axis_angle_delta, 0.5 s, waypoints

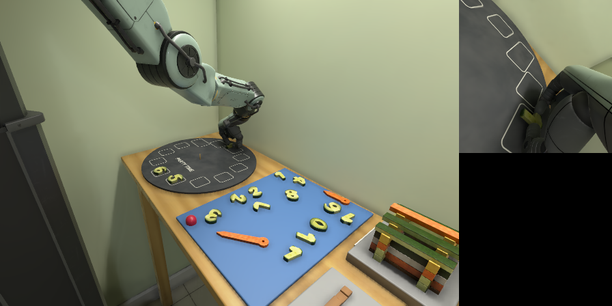R 149 648 869, 10 18 -98, -82 58 2, 8, tips 22 36 129, 24 74 130, 8 53 81, -14 50 72. Base. Camera 415 -185 1270, -28 85 -44, 95 32 0

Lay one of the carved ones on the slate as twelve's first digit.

position: 0.0 -0.1 -0.1; gripper: 0.9; thumb: 0.0 -0.1 0.0; index: 0.0 0.1 0.0; middle: 0.0 0.0 0.0; ring: 0.0 0.0 -0.1
